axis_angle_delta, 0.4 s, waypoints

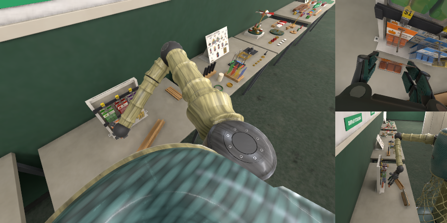R 634 -91 122, 50 -2 -86, -2 -100 1, 72. Base. Head -43 54. Camera 104 -51 937, 43 -41 -81, -68 -73 0

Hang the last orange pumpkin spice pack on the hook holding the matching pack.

position: 0.8 0.0 0.0; rotation: 0.55 -0.30 -0.78 0.2; gripper: 6.9
